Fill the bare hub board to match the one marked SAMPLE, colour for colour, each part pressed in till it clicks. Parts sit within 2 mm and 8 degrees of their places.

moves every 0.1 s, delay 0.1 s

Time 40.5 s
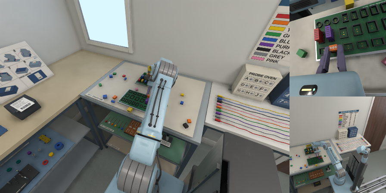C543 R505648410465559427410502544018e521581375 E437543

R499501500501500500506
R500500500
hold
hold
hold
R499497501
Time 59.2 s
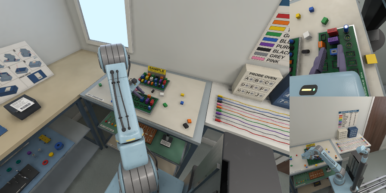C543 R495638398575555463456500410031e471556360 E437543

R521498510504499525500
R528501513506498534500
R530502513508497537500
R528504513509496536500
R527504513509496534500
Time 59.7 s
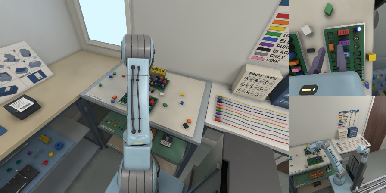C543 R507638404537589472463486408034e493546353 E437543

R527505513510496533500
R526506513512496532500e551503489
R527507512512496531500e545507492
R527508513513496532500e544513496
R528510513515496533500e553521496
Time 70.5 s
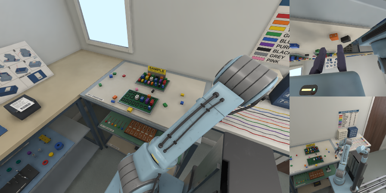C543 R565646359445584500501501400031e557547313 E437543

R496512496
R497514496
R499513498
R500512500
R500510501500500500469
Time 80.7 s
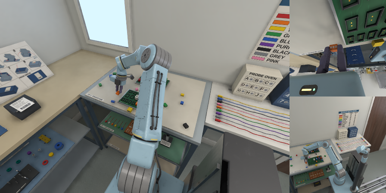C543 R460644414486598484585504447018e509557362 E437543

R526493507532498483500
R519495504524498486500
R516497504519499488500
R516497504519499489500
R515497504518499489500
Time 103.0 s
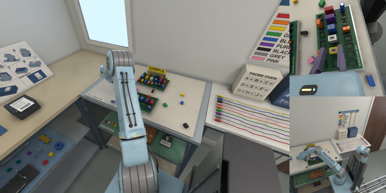C543 R477639407573558464456500410031e475564367 E437543

R511497497508501505500e514483490
R504500499503500502500e495491492
Re482495493
Re480497493
Re480497492
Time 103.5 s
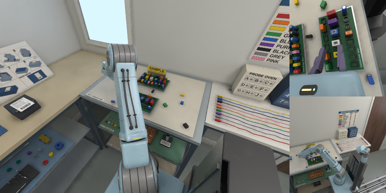C543 R481637406569566470455507411031e477556362 E437543

R499500500e480498492
Re479499492
Re480500493
Re480501493
R500501500e479502493
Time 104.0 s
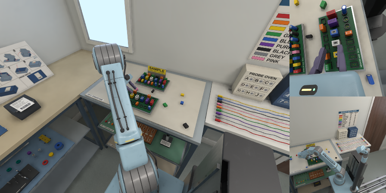C543 R481636406569566470455507411031e466555358 E437543

Re479503493
Re479504493
Re479505493
Re480505494
Re480506494
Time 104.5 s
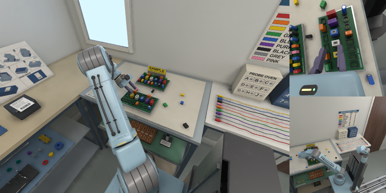C543 R481636406569566470455507411031e454557354 E437543

Re479508494
Re479509494
R500501500e479510494
Re480511495
Re480512495
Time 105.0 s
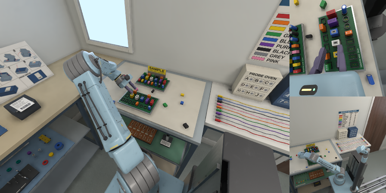C543 R481636406568567470455507411031e443561351 E437543

R500500501500499499500e480514495
Re480515495
R500500500500500500500e480516495
Re481517496
R500501500e481519496
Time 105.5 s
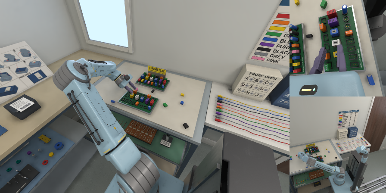C543 R481636406569566471455507411031e433569348 E437543

Re482520497
Re483521497
R508501498506501504496e490506493
R523502494517503511500e502480487
R534501490525504517500e514460483
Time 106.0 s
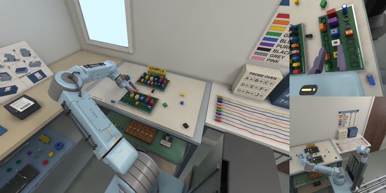C543 R482637406567569472454509411030e424577346 E437543

R537502490528505520500e525452484
R536503490527507521500
R537503490525507522500
R532503491521506520500
R525502493516506516500
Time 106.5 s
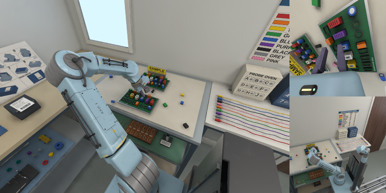C543 R502639400536593507438529427027e441552339 E437543

R520503495512505515500
R520503495511504515500
R522502494512504515500e557478494
R521502494512504515500e552484496
R522504494511505517500e548491501
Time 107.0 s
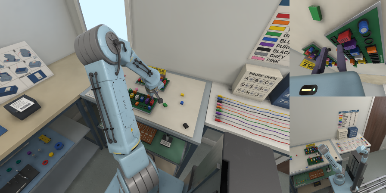C543 R514641397510595528424525440027e471536337 E437543

R525505494511505519500e541499507
R525506493511505519500e533506514
R524506494511504519500e530511519
R522508495509503518500e532513520
R519509495507503515500
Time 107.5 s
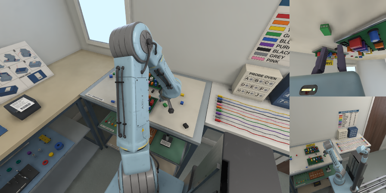C543 R526644393483587547413509451027e492536341 E437543

R511505497504502509500
hold
hold
hold
hold
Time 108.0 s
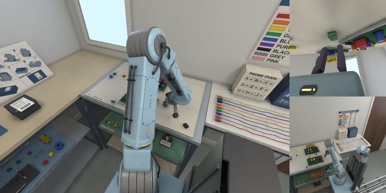C543 R531646392472580553411500454027e500540346 E437543

R500501499
R499505498
R498510496
R499513497
R500513498
R500512500
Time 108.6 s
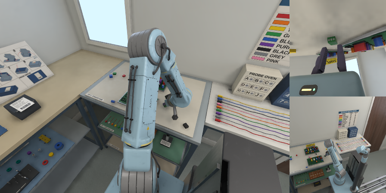C543 R530649391472580553411500454027e501541348 E437543

R500511500501500500473
hold
R501501501
R501500501
hold
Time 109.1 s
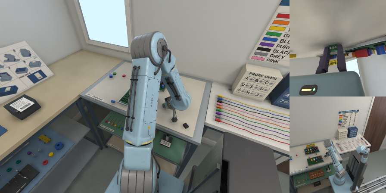C543 R531653391472580554411500454019e503544351 E437543

hold
hold
R500488500
R500477500499500501500
R498478501495501506500
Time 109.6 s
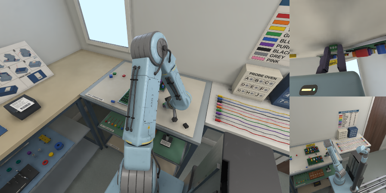C543 R531652391472580554411500454018e502543350 E437543

R495487504490502513500
R492492507482503521500
R491493508476504525500
R490493509472504526500e511521523
R487493510466502525500e510527528
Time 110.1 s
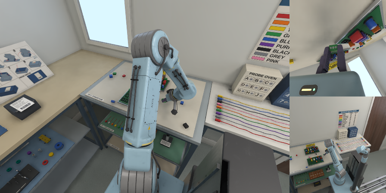C543 R528644393452580536414465463018e504543349 E437543

R486493511461501521500e510530529
R485494512457500512500e503531528
R484494513455499502500e495532528
R484496513455499491500e485531527
R484497512457499482500e480531525
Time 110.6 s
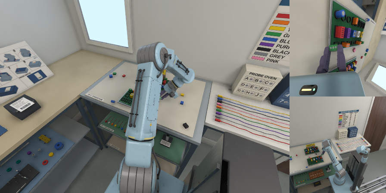C543 R521640399431570483428431508018e506558364 E437543

R485499511461500477500e478530522
R487500509465501475500e481529519
R490501508471501476500
R492504506478501480500
R495507503487501488500
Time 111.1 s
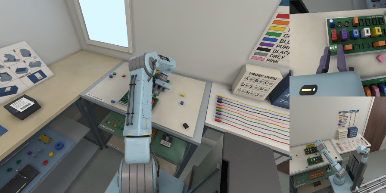C543 R514639405459564435411485542018e496573375 E437543

R497511501
R499511501499500499500
hold
hold
hold
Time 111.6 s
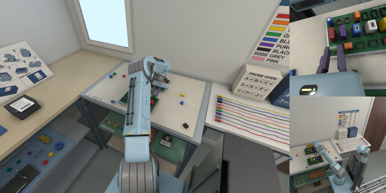C543 R513643406465560428410500544018e495579378 E437543

hold
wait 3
R499502498500500499500
R499503497501500498500
R500504498
R500504499
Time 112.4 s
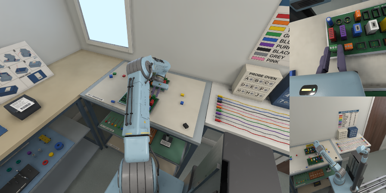C543 R513644405466562429410501544018e493579378 E437543

R500505500
R500506500
R500506500
R500506500
R500508500
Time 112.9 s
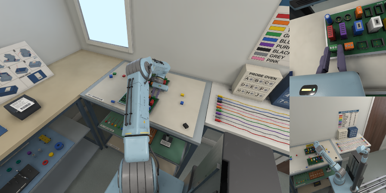C543 R513647405466562429410501544018e492580378 E437543

R500510500
R500510500
hold
hold
R500505499
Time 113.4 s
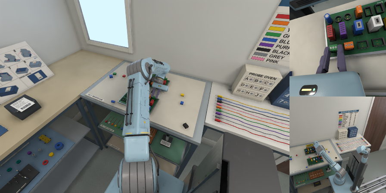C543 R513647406466561428410502544018e493581379 E437543

R499501500501500500510
R499501500501500500506
hold
R500499500
hold
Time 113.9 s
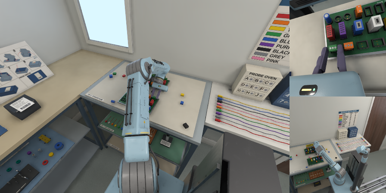C543 R513647405466562429410501544025e492581379 E437543

hold
hold
R499497500
R498491501
R498479501
R498470502500499500500
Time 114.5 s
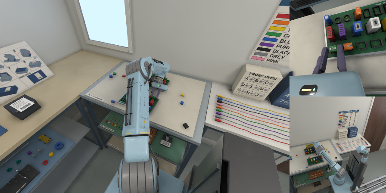C543 R512646405466562429410501544025e492580378 E437543

R492476506502496499500e496489494
R483489513504491497508
R468498524507484495500
R457500533512479493500
R449502539517477493500
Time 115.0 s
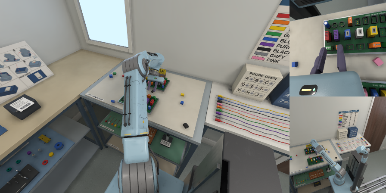C543 R504636411479567429405503531033e487575376 E437543

R446503542520476493500
R446503543523478494500
R445504543526480496500
R446504542528483499500e463502490
R447505542529486501500
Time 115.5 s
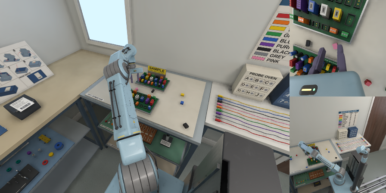C543 R477637434513590458401511492033e466580374 E437543

R445506544531487504500
R446506543531489507500
R447506543530492510500
R446506544531493512500
R449507542529495514500
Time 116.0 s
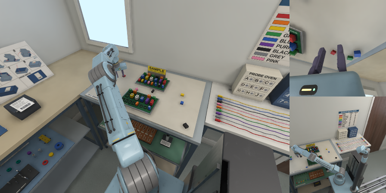C543 R448640457508599514404511476033e453581370 E437543

R452507539526496516500
R464507530519497513500
R478507519513499509500
R490504509
R498501503
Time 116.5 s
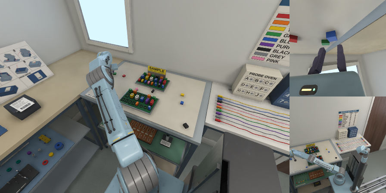C543 R426644474485585550404501471033e449586370 E437543

R500500501
hold
hold
hold
R502505502501501500500
R502510503501502501500
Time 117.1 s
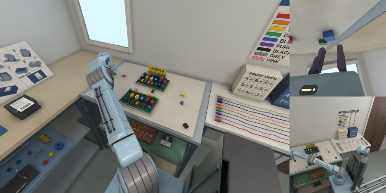C543 R425645475485584552404500471033e449586370 E437543

R501513502
R501513501
R501512500
R501511500500500500467
R501506500
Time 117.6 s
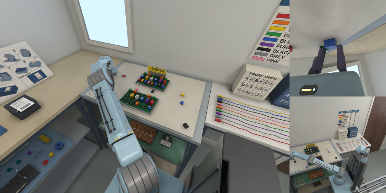C543 R426651476485584553404500473033e449589371 E437543

hold
R501500500
hold
hold
hold
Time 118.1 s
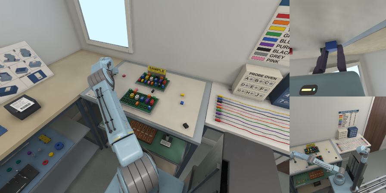C543 R426652476485584553404500473024e449589371 E437543

hold
R500488500
R500477499500499500500
R502477492499492499500
R504487483498484498500
R507494474497475498500
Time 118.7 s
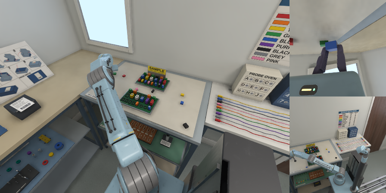C543 R427645474483584552405500468024e451585370 E437543

R508496467497468498500e530466495
R510498464497465499500
R509501461499463501500
R510502461501463502500
R509504463502465503500
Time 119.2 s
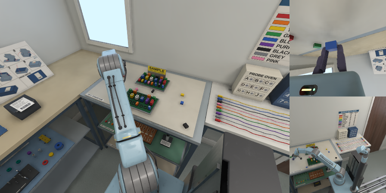C543 R431644457461587531437500422024e467568368 E437543

R507507472501473504500
R505512483501482503500
R503516492
R500517498
R499513500
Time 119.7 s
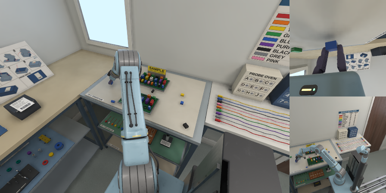C543 R434649444447584514476501403024e481565370 E437543

R501507500
R501503500
hold
hold
hold
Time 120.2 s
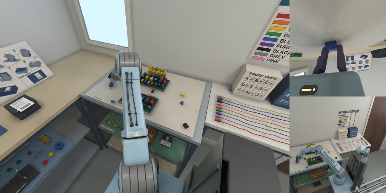C543 R434653444447584514475500403024e482567371 E437543

hold
R500501500
R500502500
R500504500
R500500500
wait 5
R500500500500500500510
R500500500500500500508
hold
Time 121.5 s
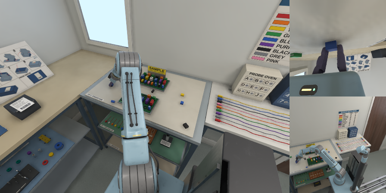C543 R434653444447584514475500403027e482567371 E437543

hold
hold
hold
R499488500
R499477500499501500500
R499478500498506499500
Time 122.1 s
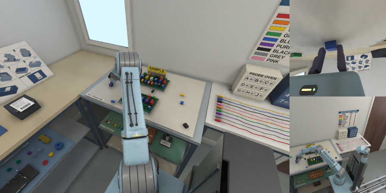C543 R434651444447584514475500403033e482567370 E437543

R499489500497513497500
R498494501495524494500
R497495501494535493500
R496497502496540493500
R497499502497541494500
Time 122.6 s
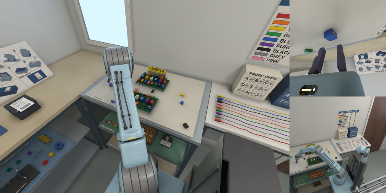C543 R433644444460588524444497418033e471559363 E437543

R497500502500541496500
R497502502502541497500
R497503502504542498500
R497505502507542500500
R497505502509538501500e443532477
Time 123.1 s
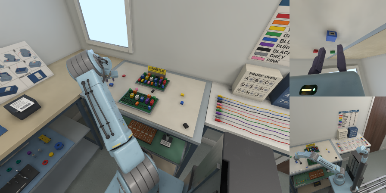C543 R432644446493590544402501480033e443561351 E437543

R498507502508528501500
R498507501505517500500
hold
R500501500501502500500
hold
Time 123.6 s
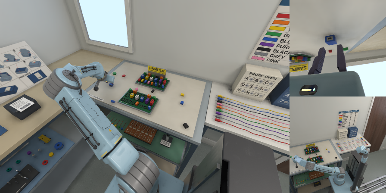C543 R431646446513584553403500524033e425573344 E437543

hold
hold
R501504502
R502508503499501499500
R502511502
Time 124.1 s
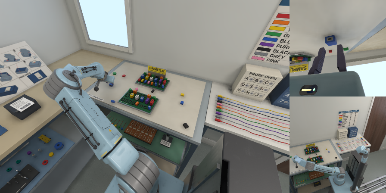C543 R432647447513584553403500525033e425574344 E437543

R501512501
R501512500
R500511500500500500467
R500506499
R501502500
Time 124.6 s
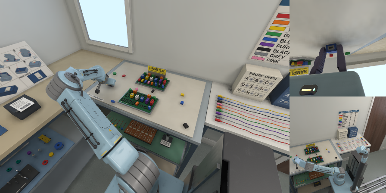C543 R432653447514584552403500525026e424577346 E437543

R501500500
hold
hold
hold
R500488500
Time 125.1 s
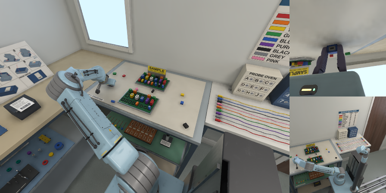C543 R433653447514584552403500525024e424577346 E437543

R500477499499499499500
R504478496497497495500
R509488491492493489500
R517491483484487480500
R525491476477482472500
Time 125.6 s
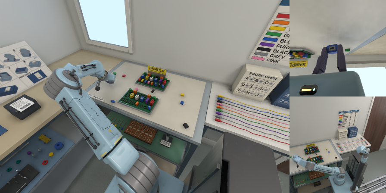C543 R435645444520587546402514517024e425574344 E437543

R529492473471479470500
R531493471467478471500
R533493470463478474500
R532495471460480478500e507508513
R532496471457480481500
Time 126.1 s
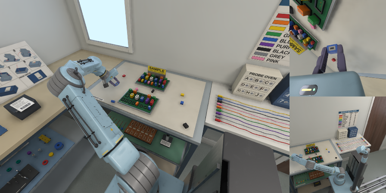C543 R451640429553584509425552459024e427573346 E437543

R532498470455481484500
R532498470454484488500
R529500473457488492500
R522503480466491495500
R514506487478495498500
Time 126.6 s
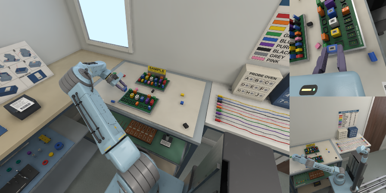C543 R467639414574560469453512412024e432578354 E437543

R506509493489498499500
R502511498
R500508500
R500503500
hold
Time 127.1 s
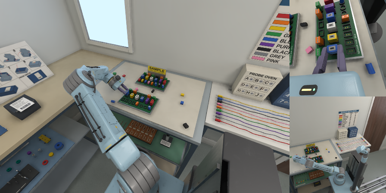C543 R469643412575554463456500410024e433582357 E437543

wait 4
R501502501500500499500
R501504502500501498500
R500505501500501498500
R500505500
R500506500
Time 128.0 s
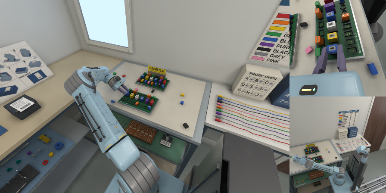C543 R469645412576553462455501411024e432583358 E437543

R500507500
R500508500
R500510500
R500511500
hold
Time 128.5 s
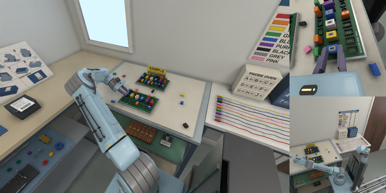C543 R469647413577552463455502411024e432585359 E437543

hold
R500505500
R500502500499500502510
R500501499499500501506
hold
